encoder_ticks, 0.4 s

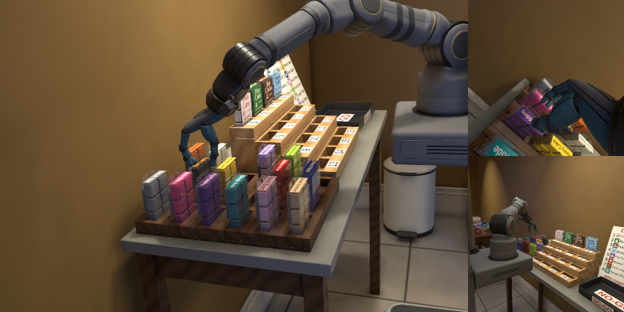R joints -36 61 27 51 -62 58 76, 532 411 940, 0 0 -100, 100 -4 0, 33, tips 13 16 104, 17 63 105, 4 62 105. Torso joints 573. Base. Camera 133 1254 1259, 34 -88 -32, -94 -33 -10
1643,2746,2355,2626,1338,2707,2913,33,13,16,104,17,63,105,4,62,105,573,0,0,2048

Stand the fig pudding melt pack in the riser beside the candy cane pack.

1644,2744,2355,2630,1337,2706,2914,34,13,16,104,17,62,105,4,62,105,573,0,-15,2048
